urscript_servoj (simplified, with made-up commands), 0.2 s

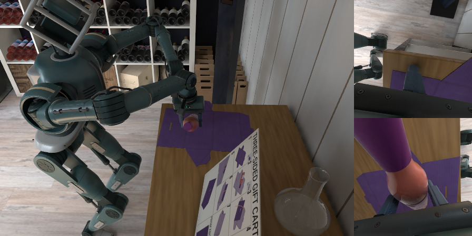R joints 114 19 -112 83 -70 74 -35, 524 -59 116, 11 5 -99, -99 -7 -12, 58. L joints 104 45 -113 112 -85 76 -24, 417 187 15, -1 2 -100, 100 4 -1, 0. Torso joints 319. Base. Camera 608 -882 834, -13 76 -64, 99 16 -1
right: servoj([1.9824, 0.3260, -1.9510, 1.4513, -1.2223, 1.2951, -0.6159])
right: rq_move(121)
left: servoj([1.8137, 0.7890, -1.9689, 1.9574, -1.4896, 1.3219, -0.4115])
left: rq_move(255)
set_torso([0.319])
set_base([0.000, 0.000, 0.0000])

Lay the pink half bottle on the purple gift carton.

right: servoj([1.9192, 0.3081, -1.8881, 1.4106, -1.1993, 1.1772, -0.6319])
right: rq_move(143)
left: servoj([1.8140, 0.7900, -1.9692, 1.9591, -1.4900, 1.3218, -0.4106])
set_base([0.000, 0.000, -0.0001])
